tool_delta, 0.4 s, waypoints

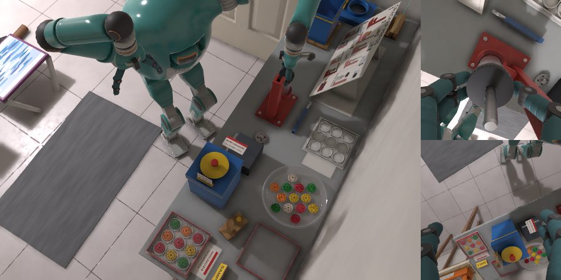R -249 993 695, 0 100 0, 82 0 57, 126, tips 0 -75 146, 12 74 147, -12 74 147. L 261 1247 881, 0 100 0, -11 0 -99, 52, tips 0 35 145, 12 -34 147, -12 -34 146. Base. Camera 1440, -2 90 44, 100 2 0

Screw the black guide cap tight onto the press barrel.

R500500500 L501499500500500440508t500504500i500496500m500496500
